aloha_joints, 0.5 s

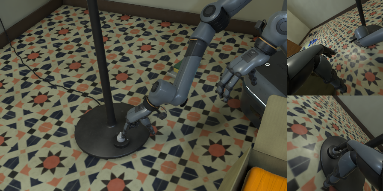R joints 50 20 -81 47 24 -47 90, 691 -142 70, -1 0 -100, 94 -35 -1, 70, tips 17 -13 122, 29 104 124, 6 44 75, -13 40 67. L joints 9 11 -40 139 -12 -111 38, 424 81 374, 0 0 -100, -100 0 0, 96, tips 17 13 122, 29 -106 123, 6 -107 125, -18 -107 121. Torso joints 54. Camera 937 753 1026, -23 -73 -64, -94 34 -6
[0.161, 0.191, -0.692, 2.423, -0.207, -1.935, 0.664, 1.00, 0.017, 0.013, 0.122, 0.029, -0.106, 0.123, 0.006, -0.107, 0.125, -0.018, -0.107, 0.121, 0.876, 0.355, -1.406, 0.812, 0.411, -0.813, 1.575, 0.73, 0.017, -0.013, 0.122, 0.029, 0.104, 0.124, 0.006, 0.044, 0.075, -0.013, 0.040, 0.067, 0.054]

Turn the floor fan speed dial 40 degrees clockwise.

[0.160, 0.191, -0.692, 2.423, -0.207, -1.935, 0.664, 1.00, 0.017, 0.013, 0.122, 0.029, -0.106, 0.123, 0.006, -0.107, 0.125, -0.018, -0.107, 0.121, 0.882, 0.342, -1.407, 0.788, 0.417, -0.804, 1.568, 0.75, 0.017, -0.012, 0.122, 0.029, 0.107, 0.123, 0.006, 0.044, 0.075, -0.013, 0.040, 0.067, 0.054]
